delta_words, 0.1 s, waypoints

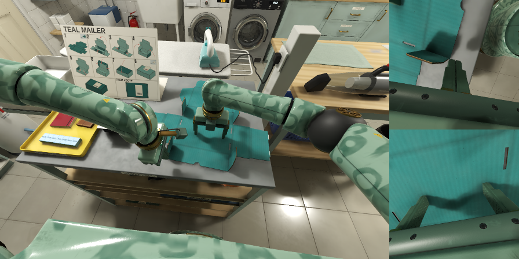R 60 509 359, 0 100 0, 98 0 -17, 100. L -98 462 238, 14 98 12, -15 14 -98, 0. Base. Head 6 53. Camera 526, 0 80 60, 100 0 0

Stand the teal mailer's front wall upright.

R left 4 down 3 away 3 cw 2 L left 5 down 10 near 6 tipaway 2 cw 1 open 5 B500500500 E500499
